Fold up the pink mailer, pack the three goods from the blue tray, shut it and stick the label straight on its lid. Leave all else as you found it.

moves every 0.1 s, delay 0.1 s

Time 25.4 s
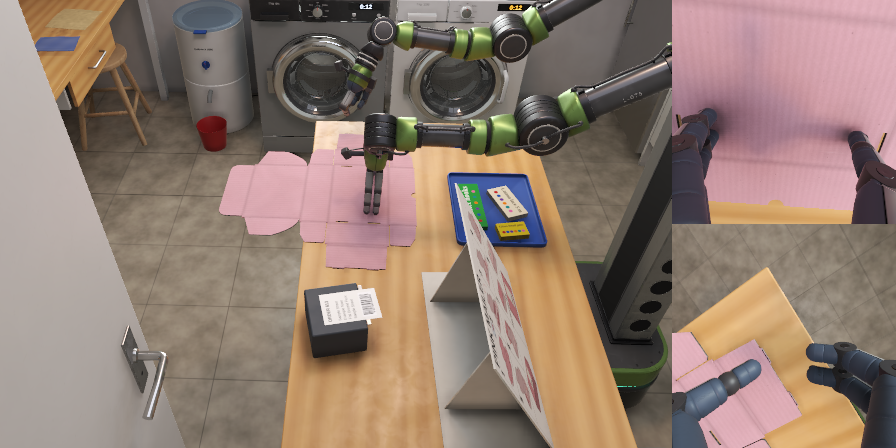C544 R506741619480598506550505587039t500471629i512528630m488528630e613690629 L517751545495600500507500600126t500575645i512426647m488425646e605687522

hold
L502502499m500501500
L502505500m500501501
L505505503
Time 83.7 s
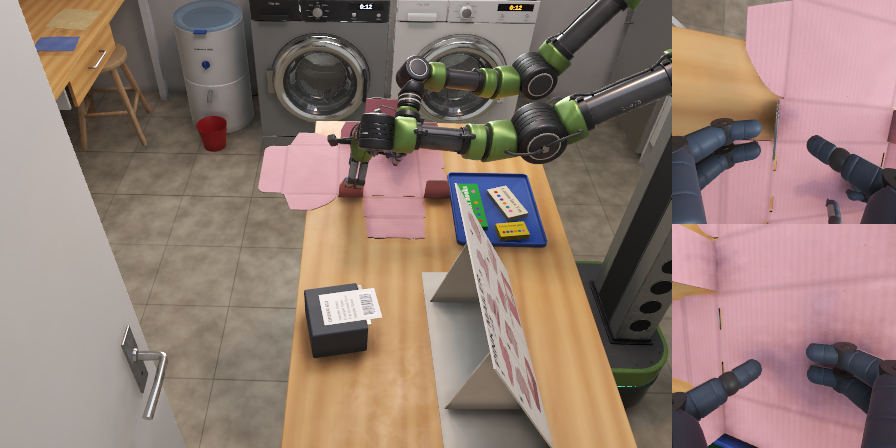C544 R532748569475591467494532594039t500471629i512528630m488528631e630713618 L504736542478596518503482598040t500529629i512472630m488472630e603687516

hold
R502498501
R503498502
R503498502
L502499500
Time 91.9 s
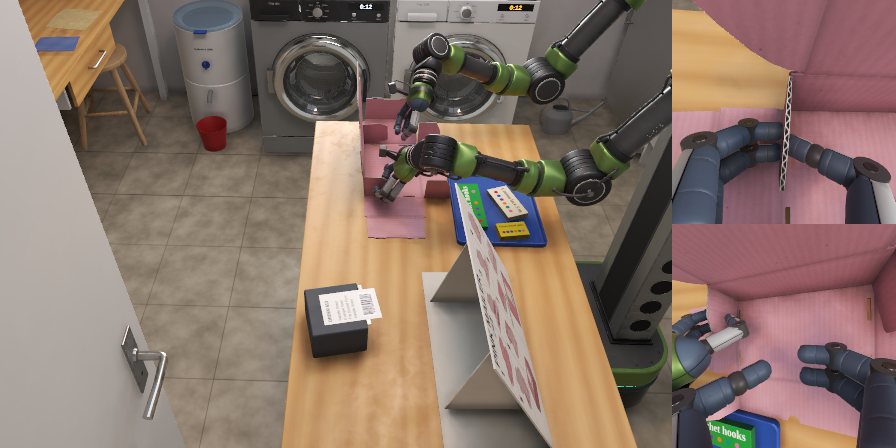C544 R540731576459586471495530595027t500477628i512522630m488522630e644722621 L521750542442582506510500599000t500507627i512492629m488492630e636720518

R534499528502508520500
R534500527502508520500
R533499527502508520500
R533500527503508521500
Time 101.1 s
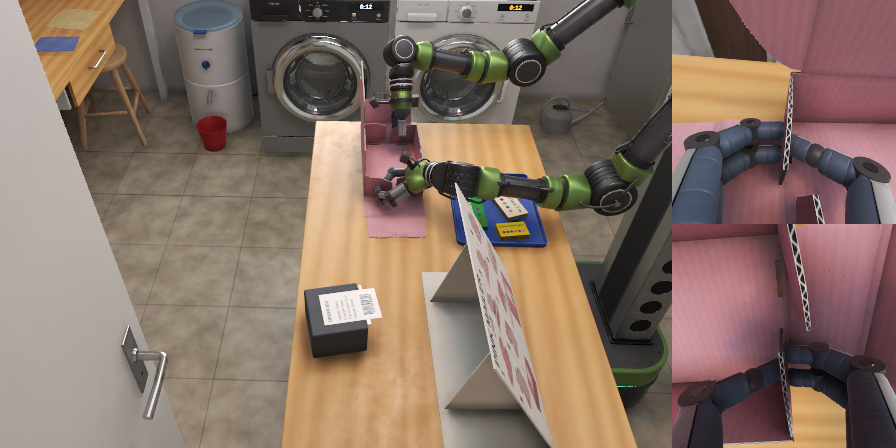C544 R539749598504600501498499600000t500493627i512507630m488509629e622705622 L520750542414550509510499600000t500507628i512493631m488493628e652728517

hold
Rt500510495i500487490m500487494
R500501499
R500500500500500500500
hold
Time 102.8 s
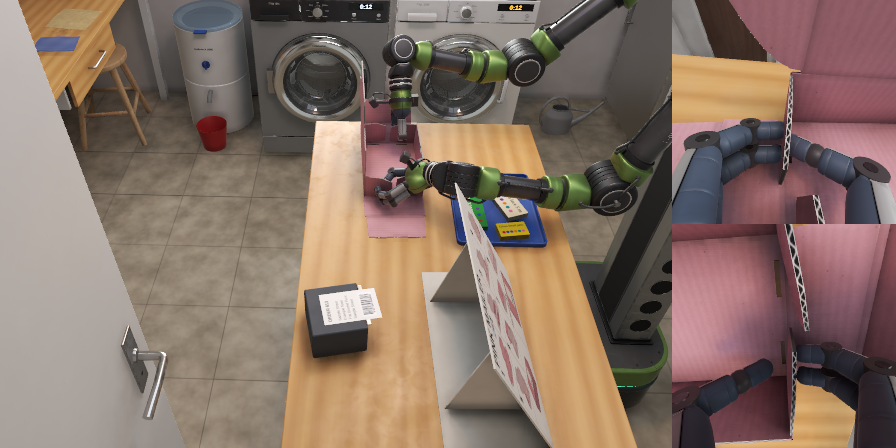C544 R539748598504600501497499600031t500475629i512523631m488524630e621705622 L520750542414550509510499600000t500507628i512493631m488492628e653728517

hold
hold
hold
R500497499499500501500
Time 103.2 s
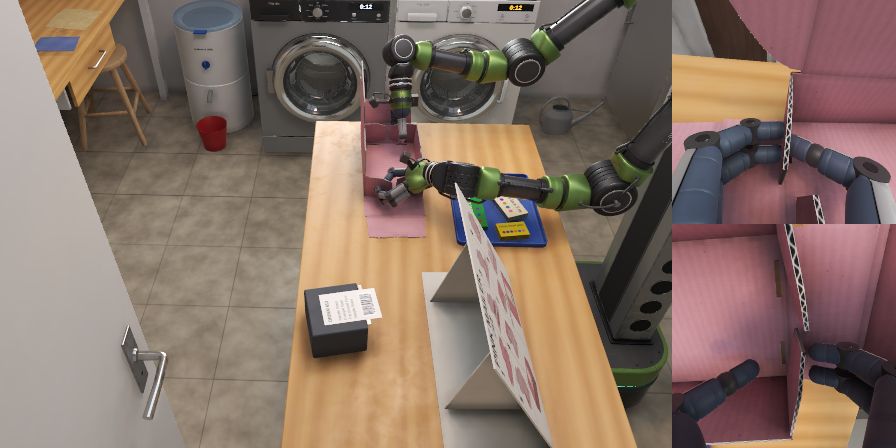C544 R539748598504600501497499600043t500469630i512530631m488530630e621705622 L520750542414550509510499600000t500507628i512493631m488492628e653728517

R500492498498500503500
R500477499497500506500
R498460501496500509500
R497448503492501511500 L500511501
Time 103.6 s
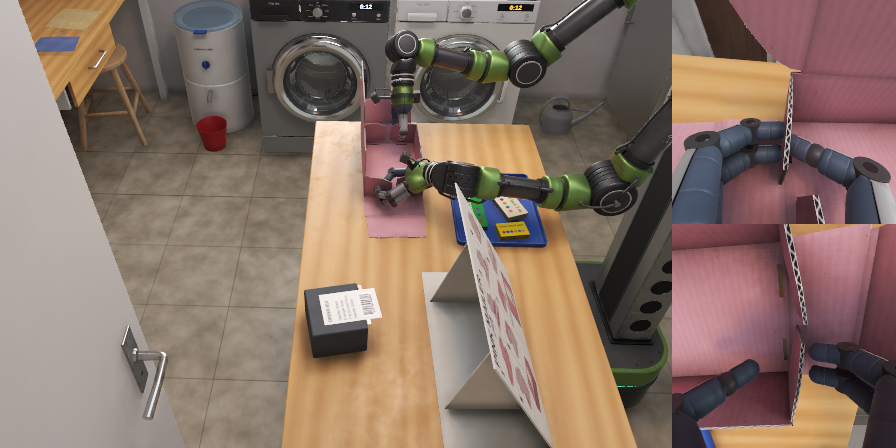C544 R539742598498600498497502600044t500469630i512530631m488530630e623706622 L520750542414550509510499600000t500507628i512493631m488492628e653728517

R496446506488501513500 L500510501500500508500
R496452510485502514500 L499509501500500510500
R496460515484503514500 L498508501500500511500
R496471525484506512500 L499508501500501511500
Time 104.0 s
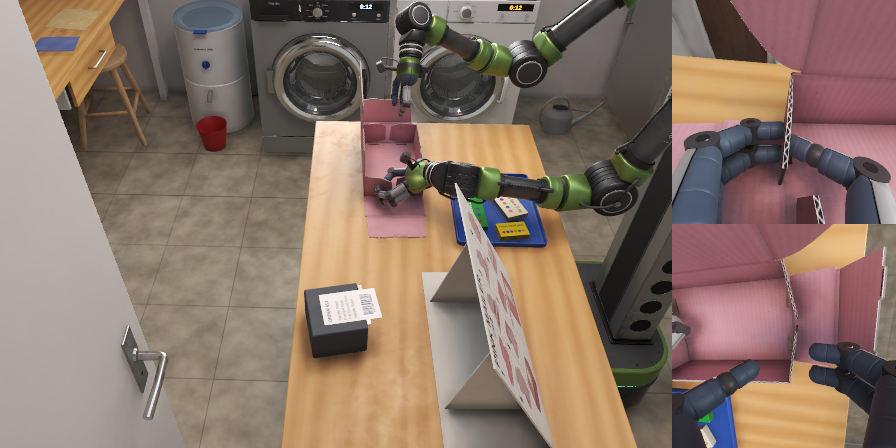C544 R537724600481597483498517599044t500469630i512530631m488530630e625709627 L520750542413549509509499600000t500507628i512493631m488492628e653728517

R496482535484509510500
R496492544484513509500
R496499549485515507500 L500510501
R497507548486516506500
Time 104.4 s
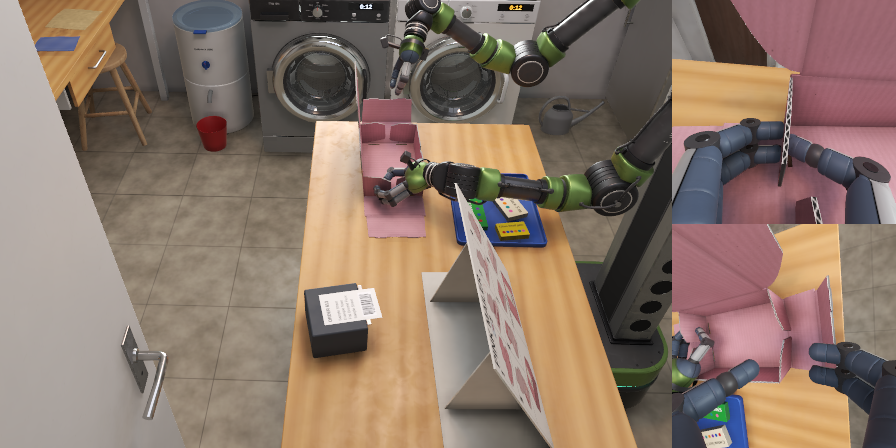C544 R535719614467589469508535593044t500469630i512530631m488530630e632713636 L520749542412547509510499600000t500507628i512493631m488492628e653728517

R497514543486516506500
R498527531486515507500
R499539518485514509500
R500551505485513510500
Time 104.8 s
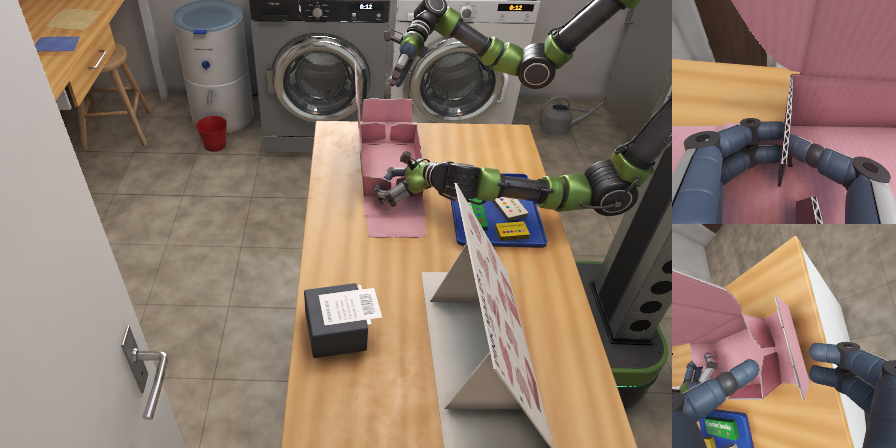C544 R534727626454580461521552583044t500469630i512530631m488530630e642720640 L520749542412547509510499600000t500507628i512493631m488492628e653728517

R501558497485513510500
R501548495489510508500
R501529497
R500510499498503502500
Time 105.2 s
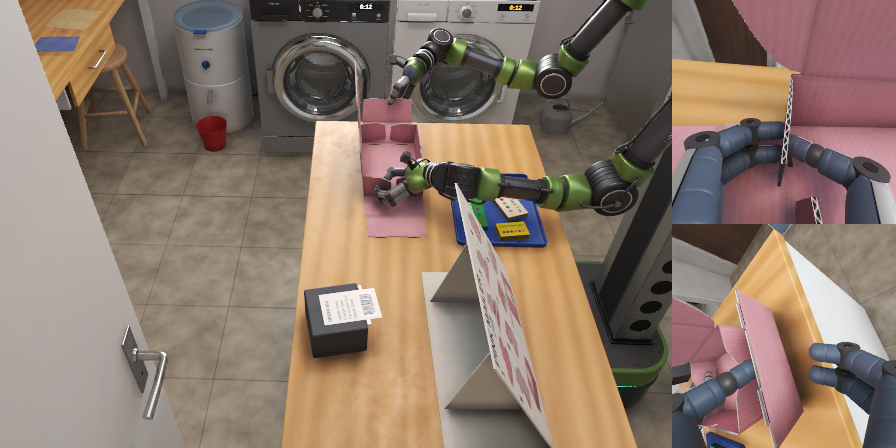C544 R534743625442569457524566571044t500469630i512530631m488530630e653725637 L520749542412547509510499600000t500507628i512493631m488492628e653728517

hold
hold
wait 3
R499500498
hold
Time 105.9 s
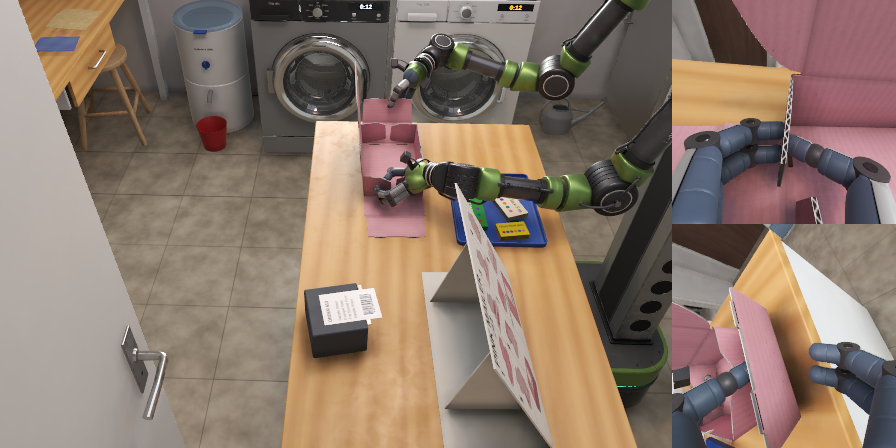C544 R534743625441569457525566571044t500469630i512530631m488530630e654726637 L520749542412547509510499600000t500507628i512493631m488492628e653728517

hold
hold
R499489499
R499479500500499500500
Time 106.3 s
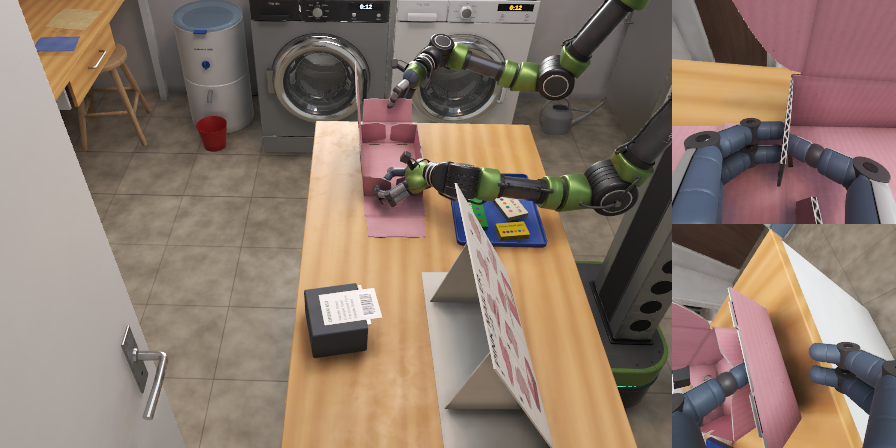C544 R534743625441569457525566571044t500469630i512530631m488530630e653726637 L520749542412547509510499600000t500507628i512493631m488492628e653728517

R499476507
R499482516
R500494522
R500504523
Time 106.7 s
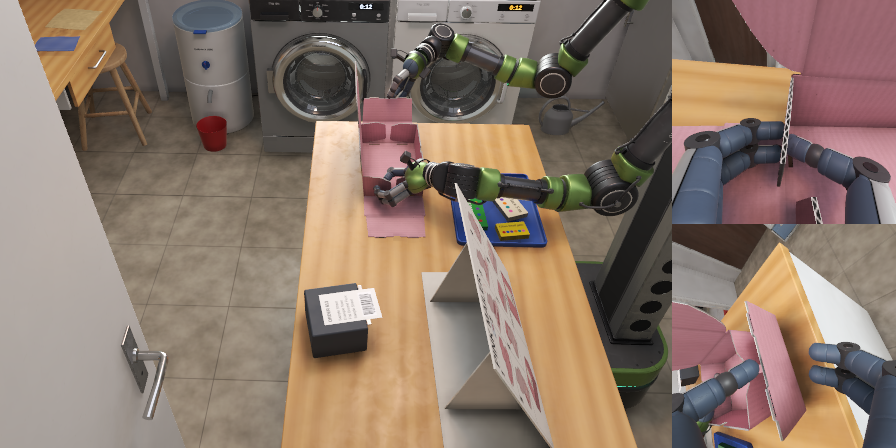C544 R534736629442569457524566571044t500469630i512530631m488530630e651724639 L520749542412547509510499600000t500507628i512493631m488492628e653728517

R500517518
R499524511
R500524504
R500518501
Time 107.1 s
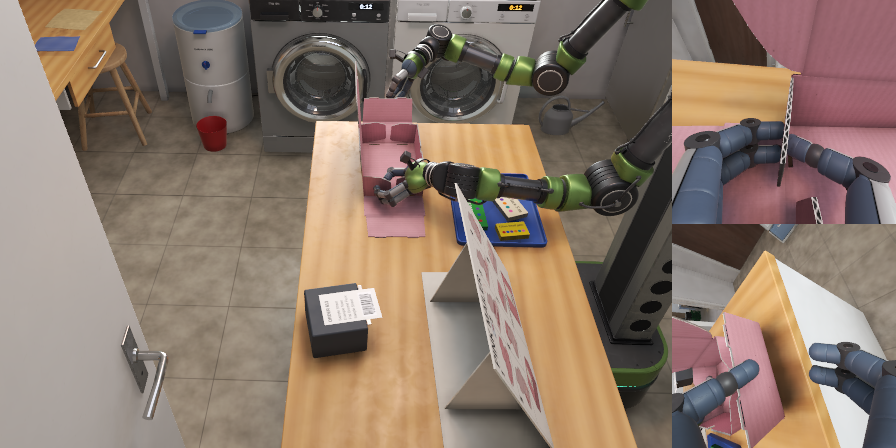C544 R534743634442569456524566571044t500469630i512530631m488530630e651724641 L520749542412547509510499600000t500507628i512493631m488492628e653728517

R500510500
hold
R500501499
hold
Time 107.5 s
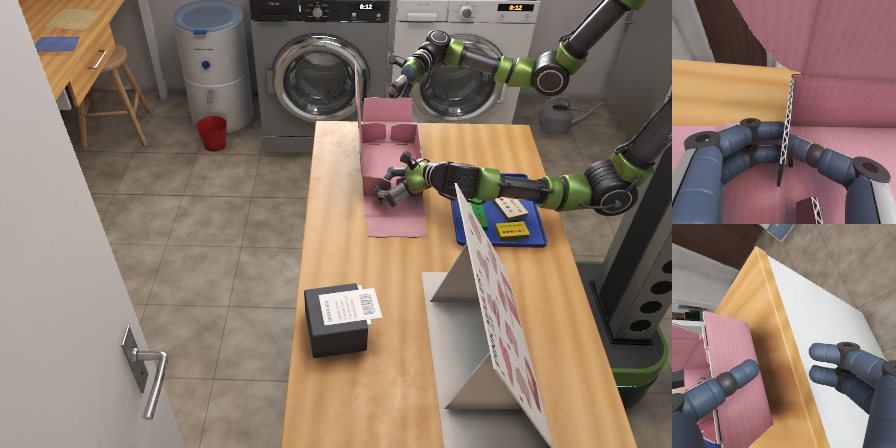C544 R534745634442569456524566571044t500469630i512530631m488530630e651724641 L520749542412547509510499600000t500507628i512493631m488492628e653728517

hold
R499500489498499501500
R499500479496499503500
R498499471494498504500
R498498470492497506500
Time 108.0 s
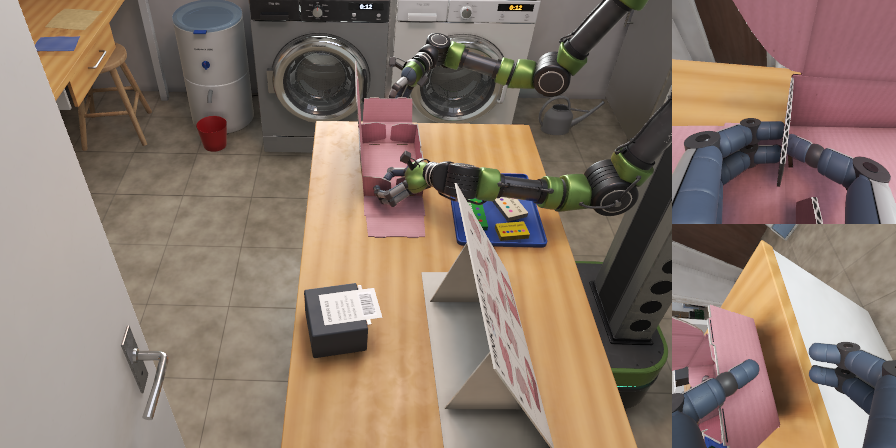C544 R533745629440565453522569569044t500469630i512530631m488530630e652725639 L520749542412547509510499600000t500507628i512493631m488492628e653728517

R497498470491496506500
R496499471491497506500
R495499472492497506500
R495500472492497506500
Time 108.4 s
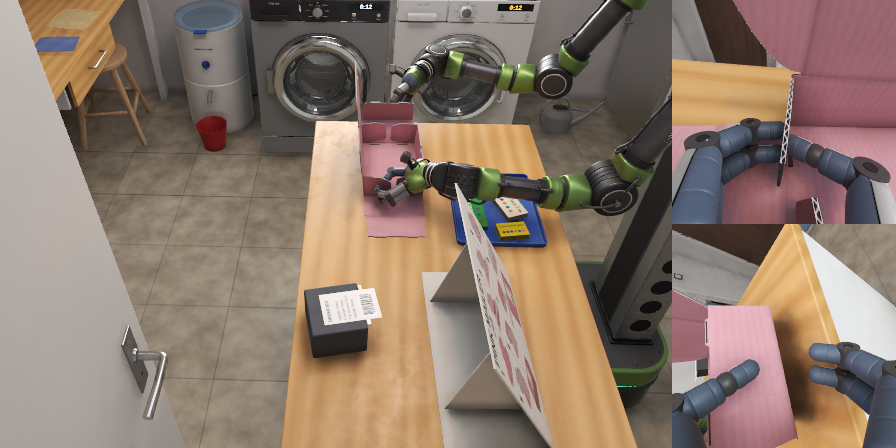C544 R532744619438556444514577562043t500469629i512530631m488530630e652725637 L520749542412547509510499600000t500507628i512493631m488492629e653728517

R495497472495497504500
R496495472499497503500
R497490474503496503500
R497487476506494504500
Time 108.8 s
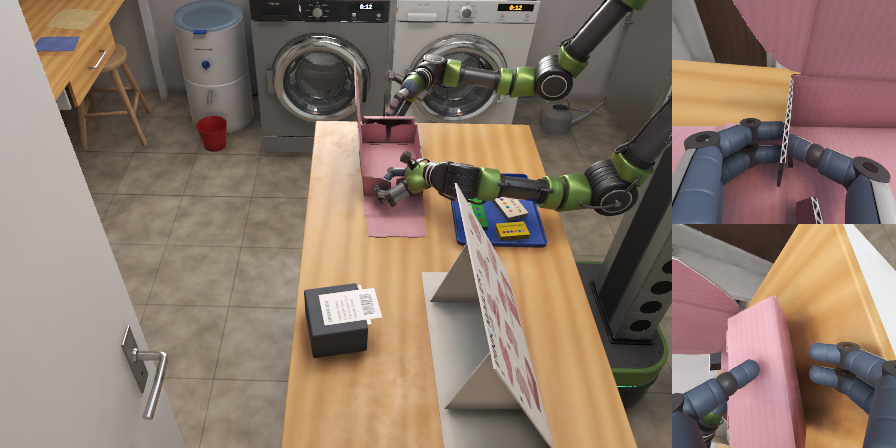C544 R531742609438551440508580560043t500469629i512530631m488530630e651725635 L520749542412547509510499600000t500507628i512493631m488492628e653728517

R497486477508490506500
R497487477508486507500t500499500
R497492478508483509500
R497496479507481510500
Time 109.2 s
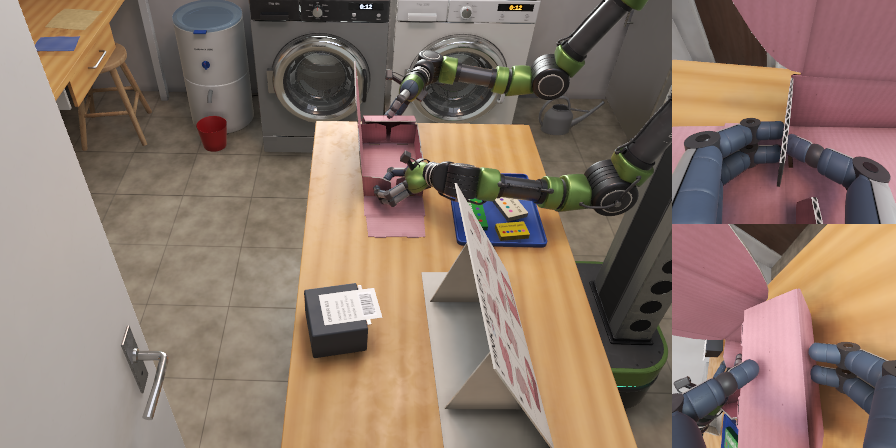C544 R530738601443552436492574567045t500468629i512530631m488531630e645722634 L520749542412547509510499600000t500507628i512493631m488492628e653728517

R496500482505479511500
R496502485504480510500
R497502490502486507500
Rm500498501
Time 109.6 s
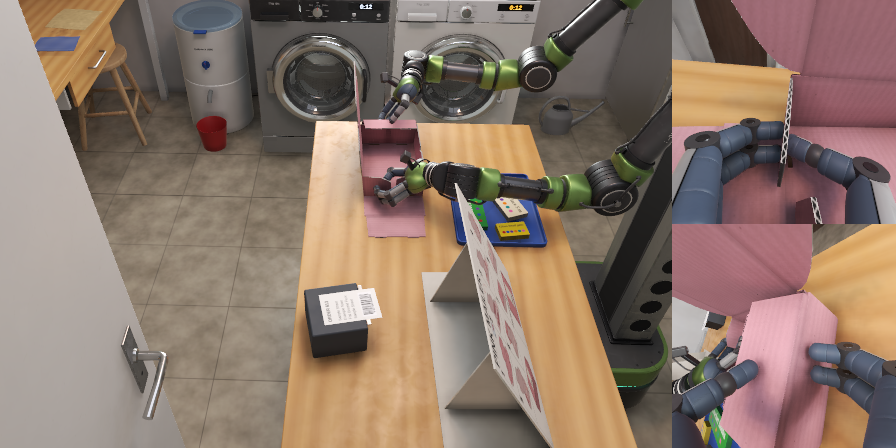C544 R529738596452549427468568567045t500468629i512530631m488531630e635716635 L520749542412547509510499600000t500507628i512493631m488492628e653728517

hold
hold
Rt500501501m500497501
R500500498500500500500t500501500
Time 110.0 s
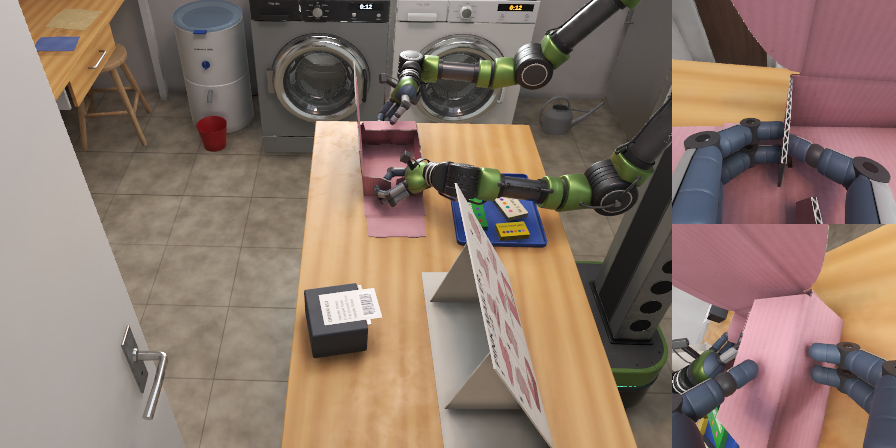C544 R529738596453549427466567566045t500468629i512530631m488531631e634715635 L520749542412547509510499600000t500507628i512493631m488492628e653728517

Rm500497500
Rt500501500
R498502498503501500500t500505500i500495500m500499500
R496504497510504501500
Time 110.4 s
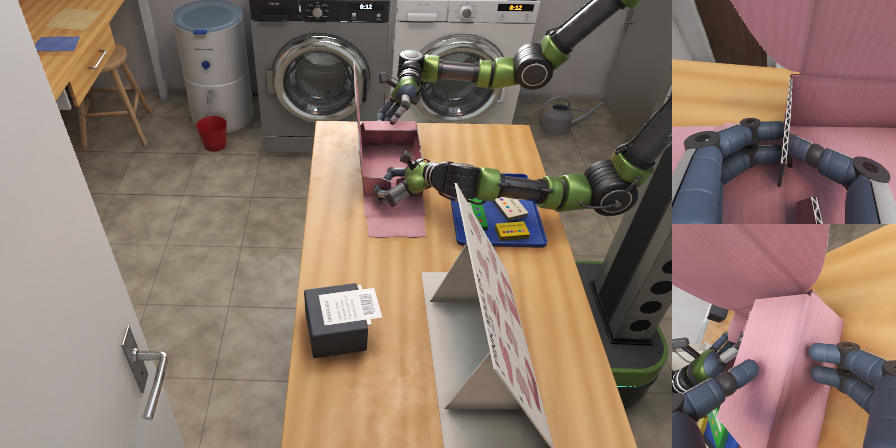C544 R529738596453549427466566567044t500469630i512529631m488531631e634715635 L520749542412547509509499600000t500507628i512493631m488492628e653728517

R494506496515507502500t500505500i500495500
R493507496519508503500t500499500i500495500
R493508497519509502500t500503498i500497499m500497499
R493508498519510501500t500504498
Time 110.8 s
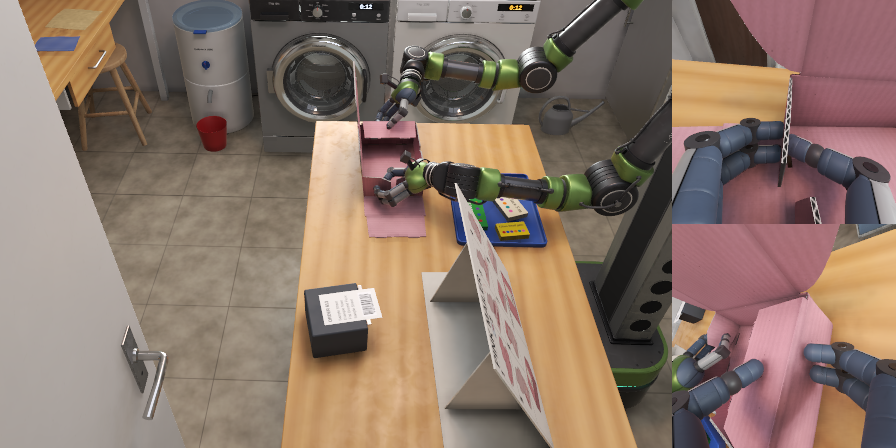C544 R527740595446561442471551581038t500472629i512525630m488530631e637718633 L520749542412547509509499600000t500507628i512493631m488492628e653728517

R494509498519511500500m500497499 L501511501
R494510499519511500500 L501512501500501507500
R494510500519511500500t500502500i500498500m500498500 L502514501500501505500
R495511502519511501500 L502515502500501504500
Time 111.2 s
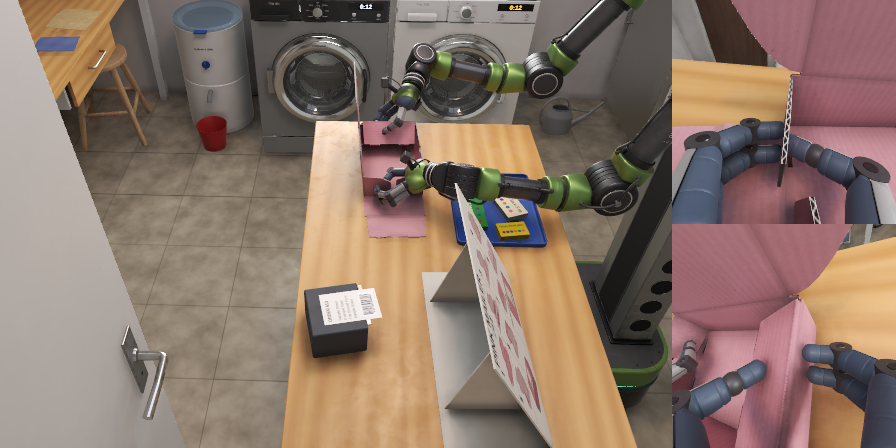C544 R525744596440572465482531593032t500476628i512524630m488527630e640720629 L520750541413548509509499600000t500507628i512493631m488492629e653728517

R496512502519511501500t500502500i500498500 L502515502
R496512502519511501500t500503500i500498500m500498500
R496511503518512502500t500503500i500497500
R496509503517513503500t500504499i500497499m500497499
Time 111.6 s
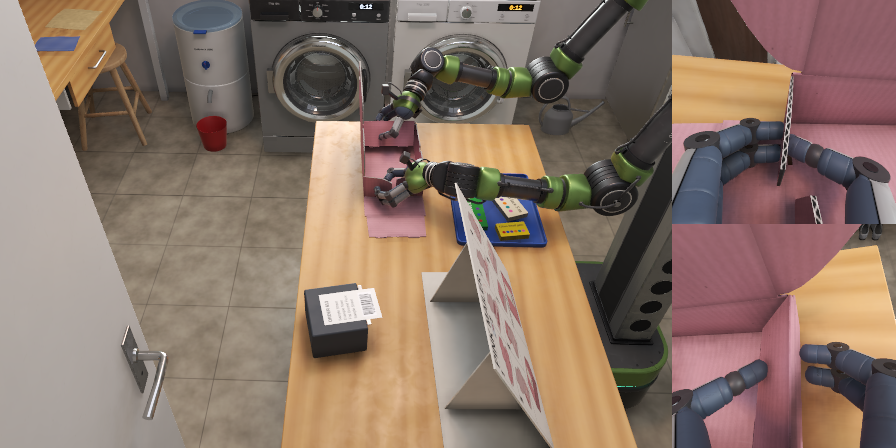C544 R523747597436576490494509599028t500478628i512521630m488525630e643721625 L520750541414550509509498600000t500507628i512493631m488492629e652728517

R497506503515512503500t500504499i500497499m500497499
R497503502510508502500t500505499i500497499m500496499
Ri500497499
Rt500505499i500497499m500497499
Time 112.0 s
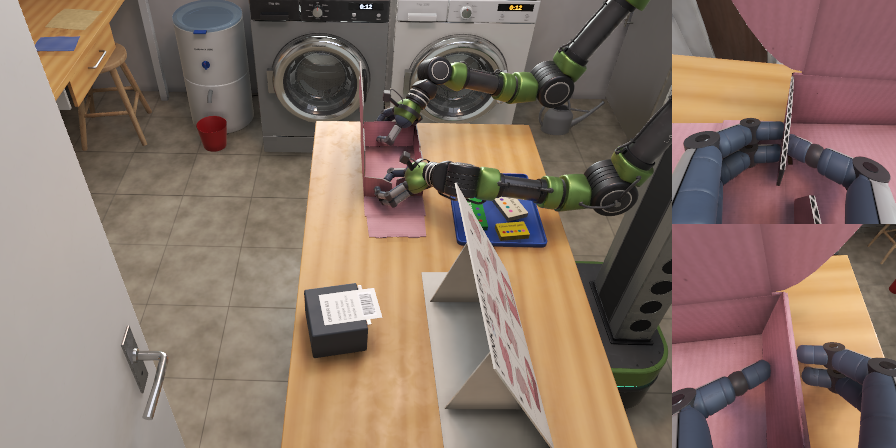C544 R523748597434575507505495600021t500481627i512518629m488522629e644722622 L520750541414550508509498600000t500507628i512493631m488492629e652728517

Rt500505499i500496499m500497499
R499501501t500506498m500496499 L499501501500500500500
Ri500496499
Rt500507498i500495499m500497500
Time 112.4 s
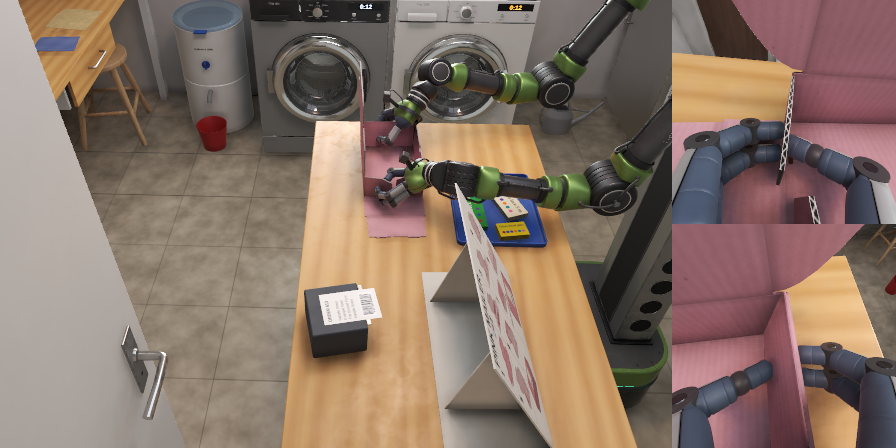C544 R522749598434575508506495600017t500484626i512518629m488519628e645722622 L520750542415552508509498600000t500507628i512493630m488492630e651727517

Ri500493498m500496499
R502500500t500507498i500492498
Ri500491497m500495499
R502501501500500500500t500508496 L504505500500500505500
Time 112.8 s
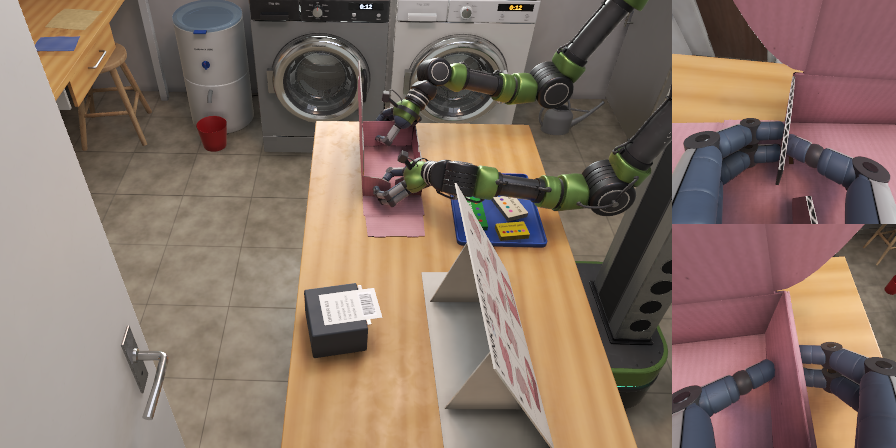C544 R522749598434575508506495600016t500485627i512517630m488518629e645722622 L519750542414551509509498600000t500507628i512493630m488492630e652728517

R502503503501501501500t500509496i500490496m500494498 L506511499499501509500
R502503503i500490496m500494498 L507514499499501509500
Rt500510495i500490496m500494498
hold
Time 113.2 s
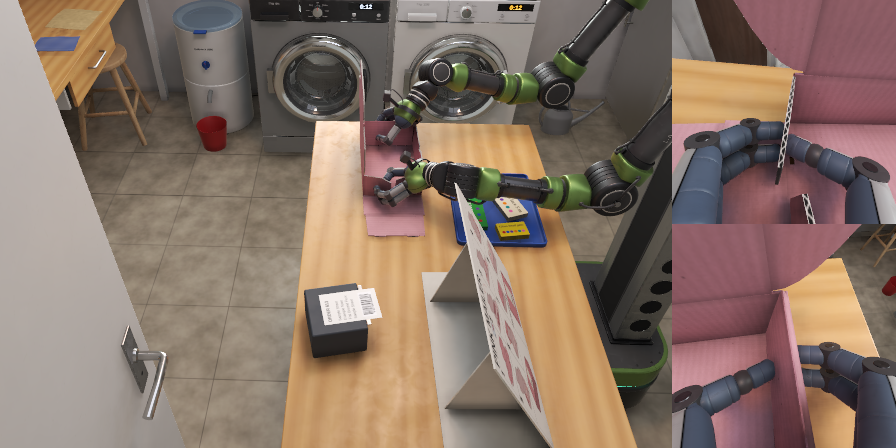C544 R523749598433574509507494600014t500485627i512515629m488516628e645722622 L520750542413548508509499600000t500507628i512493631m488492630e653728517

Rt500512494i500490496m500494498
hold
Rt500513493i500489495m500493497
hold
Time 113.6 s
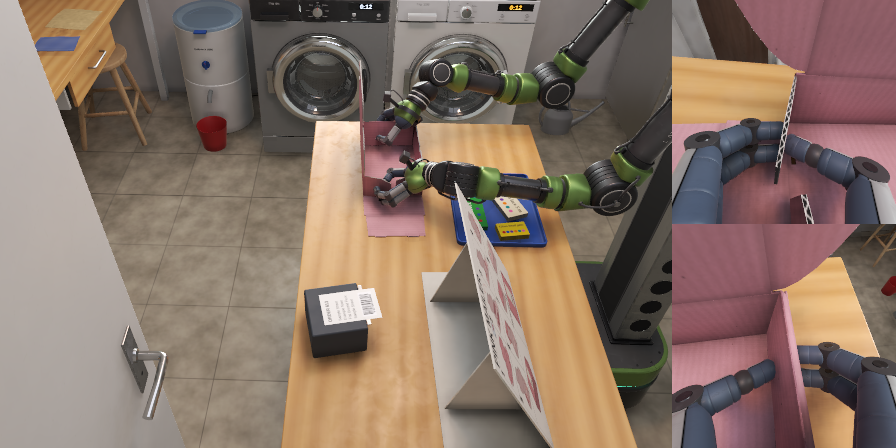C544 R523749598433574509507494600013t500486627i512515629m488516628e645722622 L520750541413549508509500600000t500507628i512493631m488492630e653728517

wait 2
R500500501
R500498501
hold
R500498501
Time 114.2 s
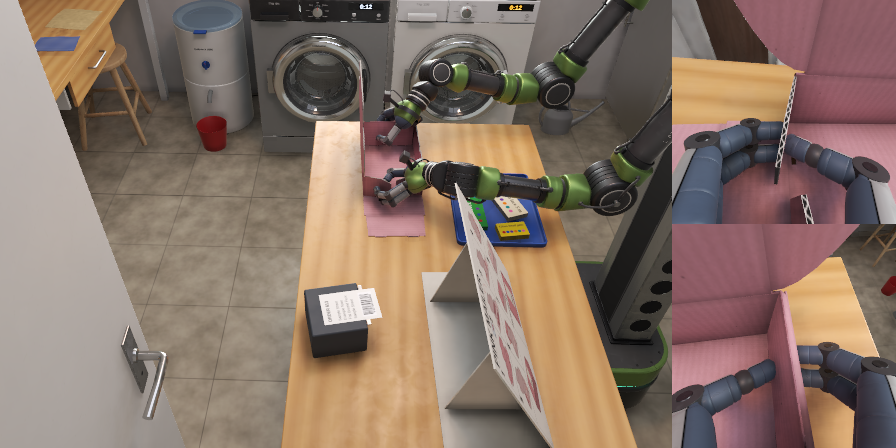C544 R523749598433574509507494600012t500486627i512515629m488515628e645722622 L520750541413549508509500600000t500507628i512493631m488492630e653728517

hold
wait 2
R500497501
R500495501
hold
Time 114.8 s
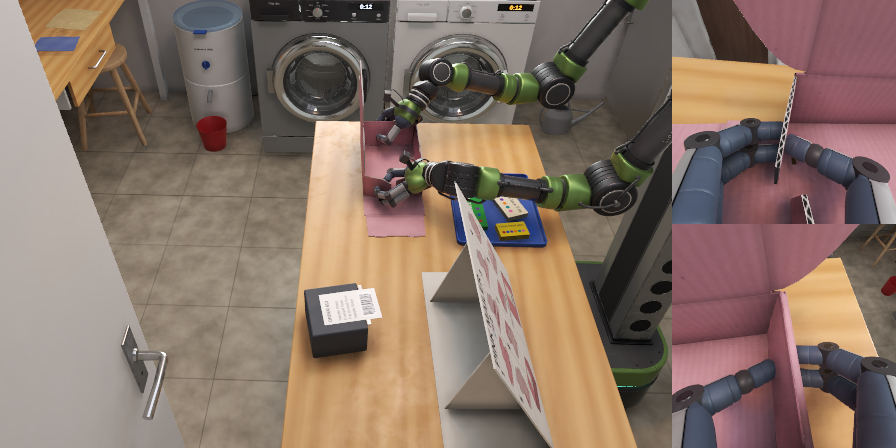C544 R523748598433574509507494600012t500486627i512515629m488515628e645722622 L520750541413549508509500600000t500507628i512493631m488492630e653728517

hold
hold
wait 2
R499504501
R499510501
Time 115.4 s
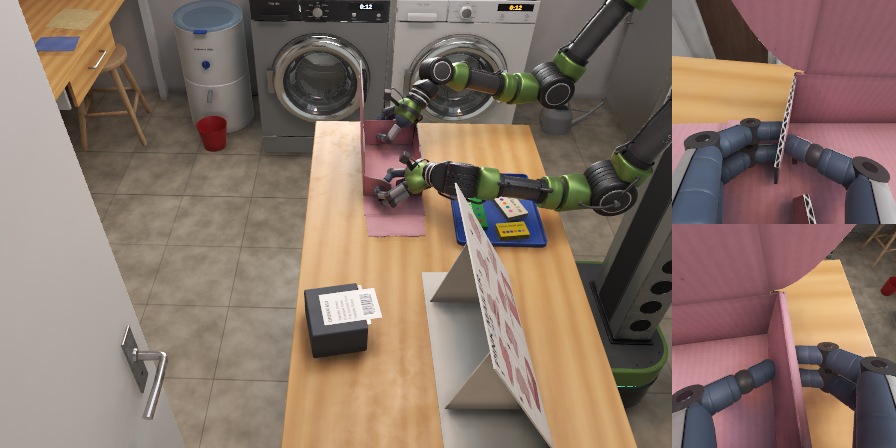C544 R523747598433574509507493600012t500486627i512514629m488515628e645722622 L520750541413549508509499600000t500507628i512493631m488492630e653728517

R500514501
R500516501 L505514501
R501519501
R501521500
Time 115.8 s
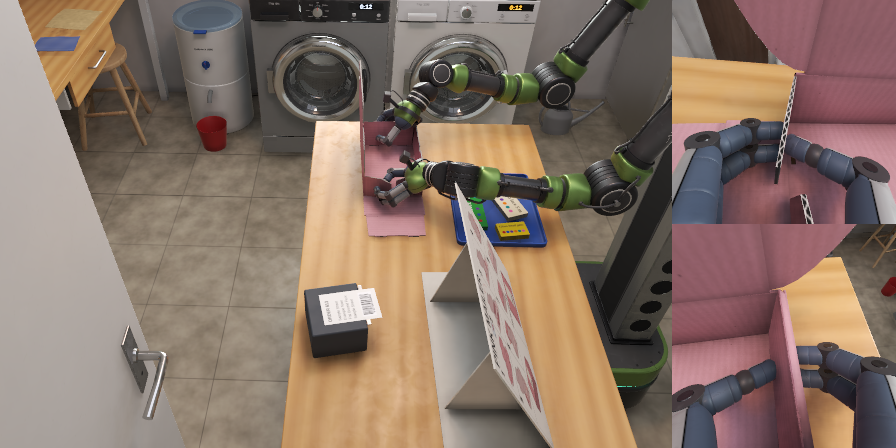C544 R523750599432573509507494600008t500488625i512514628m488515627e646722622 L520750541413549508509500600000t500507628i512493631m488492630e652728517

R502521500t500508496i500489497m500494499
R502520499
R502522499t500506498m500493498
R502524499m500493498
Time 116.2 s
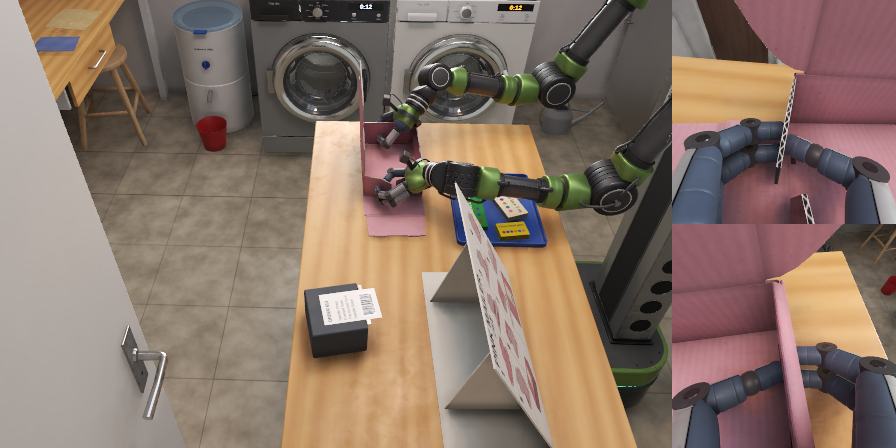C544 R522752599433574510508493599003t500493623i512513628m488514627e645722622 L520750541413549508509499600000t500507628i512493631m488492630e652727517

R502526499
R502528500
R502527500
hold
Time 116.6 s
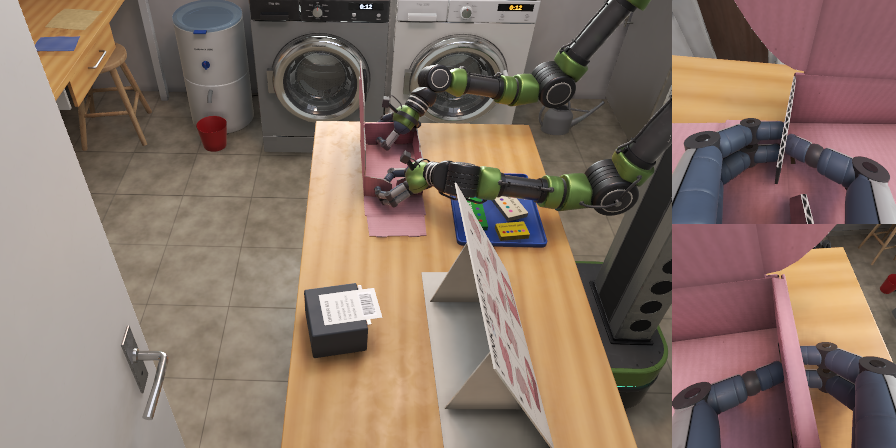C544 R522754599434574511508493599003t500493623i512513629m488514628e645722621 L520750541413549508509499600000t500507628i512493631m488492630e652727517

hold
hold
R502517500 L503510502500502500500t500491494i500508495m500509496
R502511500499498500500 L503507502501502494500t500497498i500503498m500503499
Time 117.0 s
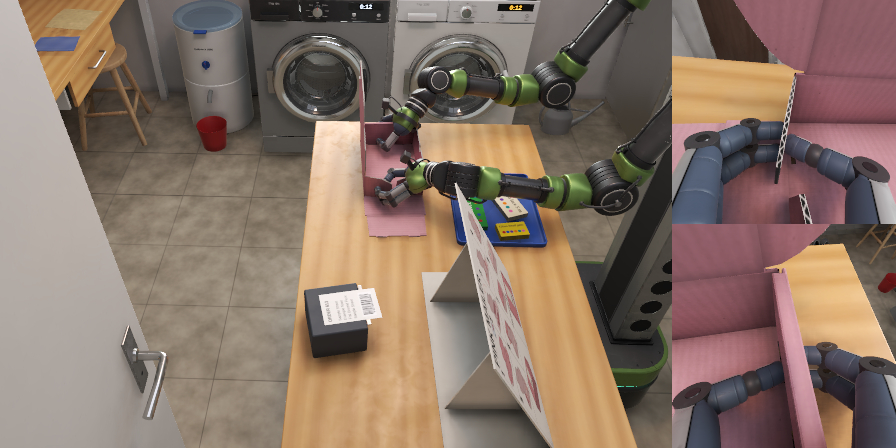C544 R522754599434574512509492599003t500494622i512513629m488514628e645722621 L520750541414550508509500600000t500507628i512493631m488492630e652727517

R502506500499499500500 L502504501500502493500t500501500i500499500m500499500
R502501500 L502502500500501495500t500502500i500498500m500498499
R502501499499499501500 Lt500503500i500497501m500497500
R502501499 Lt500504500i500496500m500496500
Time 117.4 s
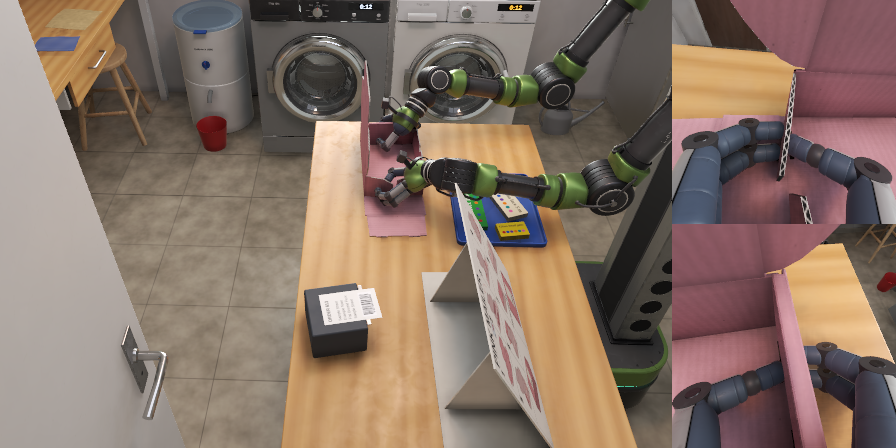C544 R523754599435575512509492599003t500493623i512513629m488514628e646723621 L521751542419558509510498599001t500509628i512491631m488490630e650727517

Lt500513500i500487499m500488500
L501497499t500518501i500482500m500483500
Rt500507497i500488495m500491497 L504485499m500486500
L507471498500499499500i500491500
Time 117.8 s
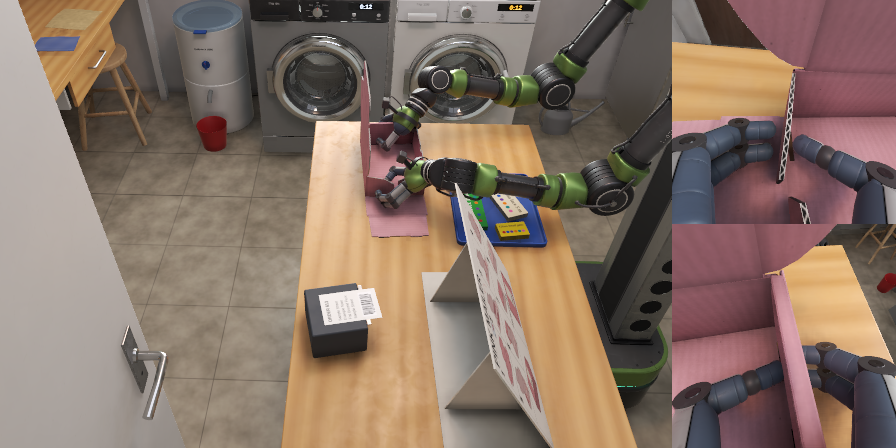C544 R523754599434574512509492599003t500493624i512513630m488514629e646723621 L521751542419558509510498599028t500523629i512478631m488477630e651727517

L510458497501497496500
L511454495502494491500
L508462494503491487500t500501500
L505474494504489483500
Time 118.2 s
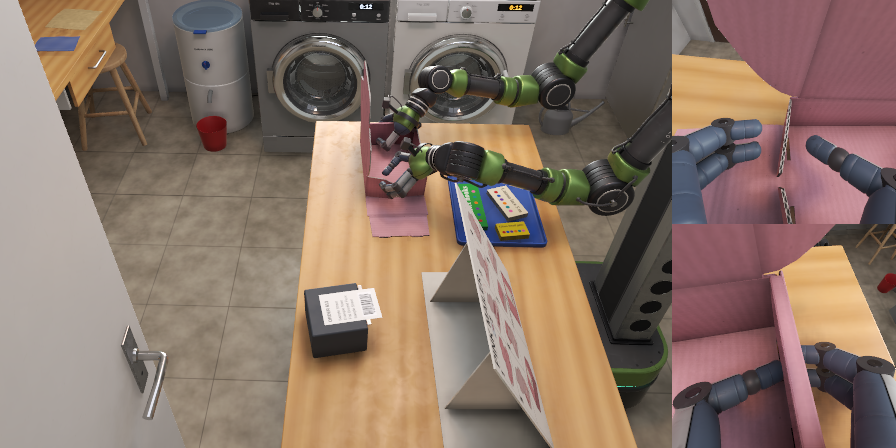C544 R523753599434574512509492599003t500493624i512513630m488514629e646723621 L524737540422563507506496600039t500528629i512472631m488472630e649726517

L502484494504487482500
R501502501 L501489494504487481500
R501502506 L500492494504487481500
R502503513499500500500 L500493493504487481500
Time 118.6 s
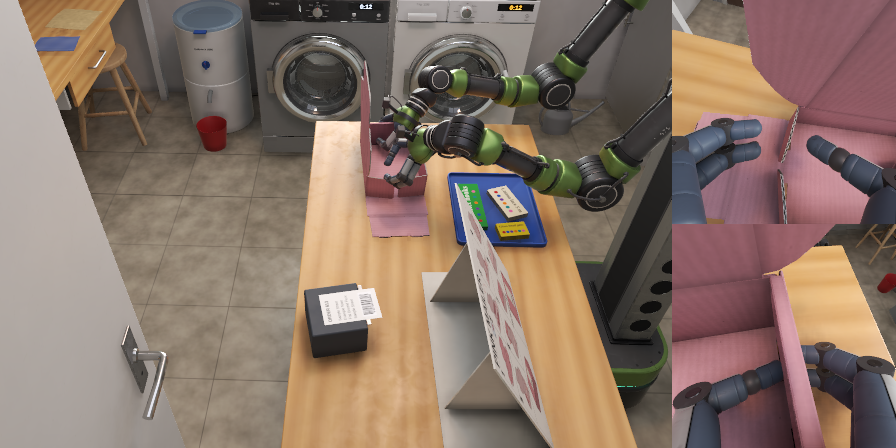C544 R523753599434574512509492599003t500493624i512512630m488513629e646723621 L525732538437578500490492599040t500529629i512472630m488472630e641723518

R502503522499501500500 L499496493504487481500
R503503528500502500500 L499498492504487481500
R503503531500502500500 L499500490504487481500
R503503531500502500500 L499504487504487481500
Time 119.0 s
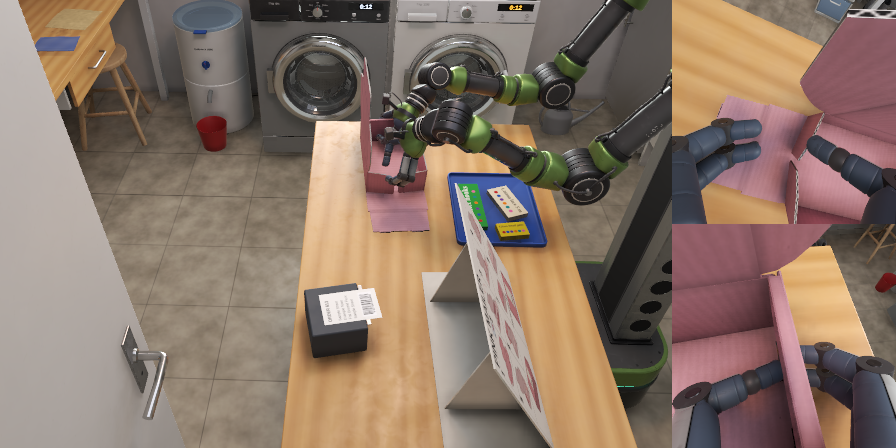C544 R523753607434574513511492599003t500493624i512512630m488513629e647723624 L525731534460591496470492595040t500529629i512472630m488472630e632717518

R503503528499502500500 L499515479504489484500
R503503523 L498527473503491487500
R502503515 L499543475502495492500
L499551482
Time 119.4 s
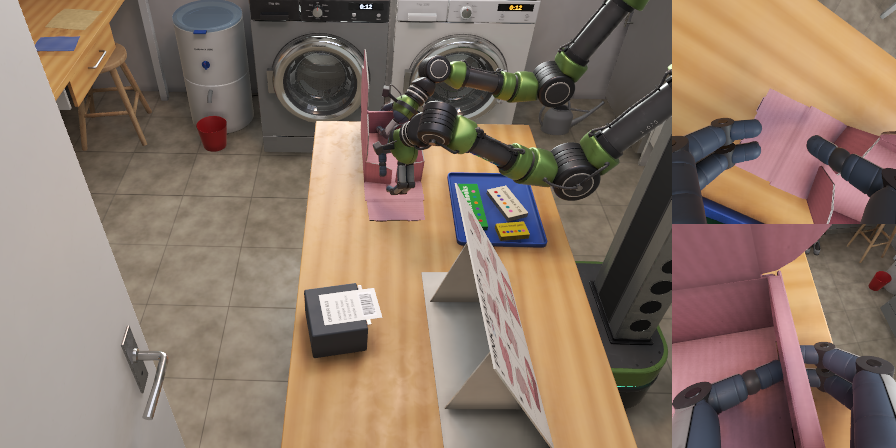C544 R524753615434574514513492599003t500493624i512512630m488513629e648724626 L525739526476597496458494591040t500529629i512472630m488472630e627714515

L501540491
Rt500508495m500492495 L501521497
hold
hold
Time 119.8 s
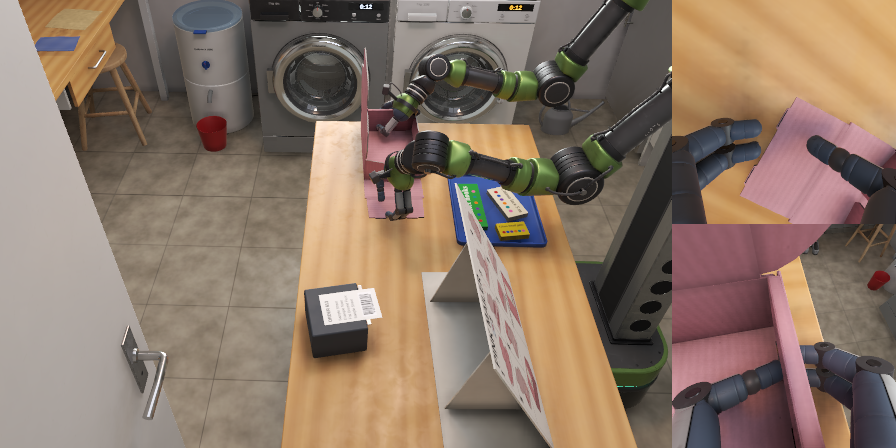C544 R524753616435574514513492599003t500493624i512512630m488513629e648724626 L525750524477597496458494591040t500529629i512472630m488472630e629716514

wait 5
L501499501
hold
hold
R499499501499496500500t500504498i500494497m500496498
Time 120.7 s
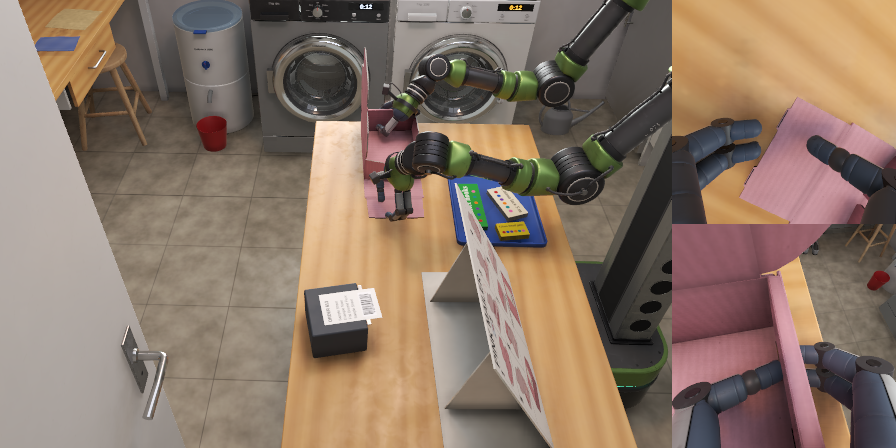C544 R524753616435574514513492599003t500492624i512512630m488513629e648724626 L525750524477597496458494591040t500529629i512472630m488472630e629716514

R497497501498492501500t500500501i500499500m500499500
R497496501t500499500i500501500m500501500
Rt500497500i500502500m500502500 L501499500
Rt500496499i500503499m500503499
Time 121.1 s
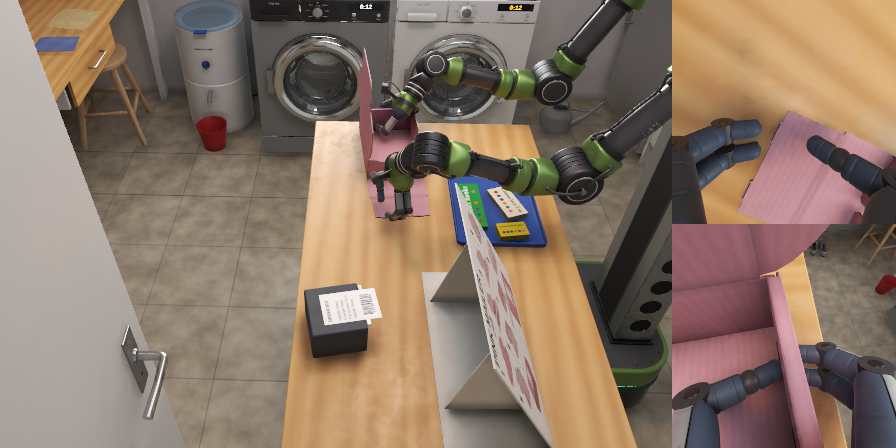C544 R523753616433574509506494600007t500491625i512514631m488515630e647723628 L524750525477597496458494591040t500529629i512472630m488472630e629716514

R501498499500499500500t500490501i500509499m500508499
Rt500487503i500511499m500510500
R501499500t500489504i500508500m500507501
Rm500503501
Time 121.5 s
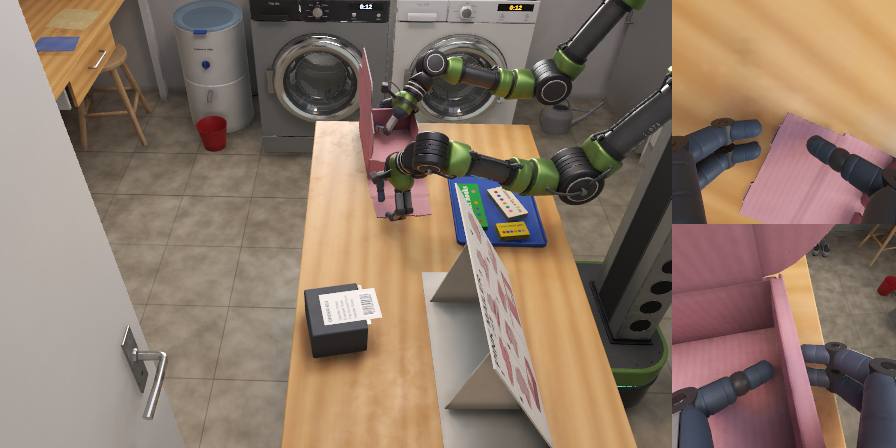C544 R523753616433574508505494600028t500478627i512524630m488524630e647723628 L525750524477597496458494591040t500529629i512472630m488472630e629716514

Rt500497502m500500501
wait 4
R502499501t500499500
hold
hold
hold
